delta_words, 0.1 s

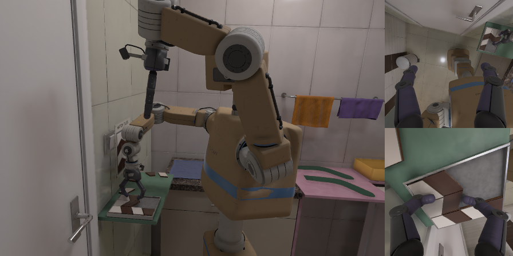R -254 571 1001, 2 100 -7, 90 -5 -44, 50, tips 0 -34 132, 0 33 133. L -112 91 609, -15 99 -2, -17 0 99, 126, tips 0 75 146, 0 -74 147. Base. Camera 604, 1 22 98, 100 -4 0

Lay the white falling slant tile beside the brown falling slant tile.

R left 23 away 49 tipnear 2 cw 27 tipright 1 open 1t500500500i500500500 L away 1 tipaway 0
